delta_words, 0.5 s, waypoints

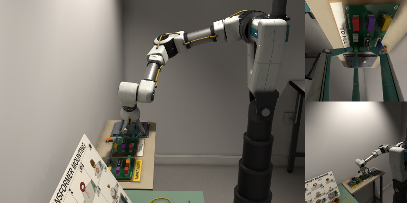R -90 692 1527, 2 87 50, -84 -25 48, 27, tips 0 -20 200, 17 10 200, -17 10 200. Base. Camera 1537, 0 33 95, 100 0 0

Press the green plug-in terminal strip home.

R left 1 down 11 near 10 tipnear 8 open 1i500499501m500500500 B500500500
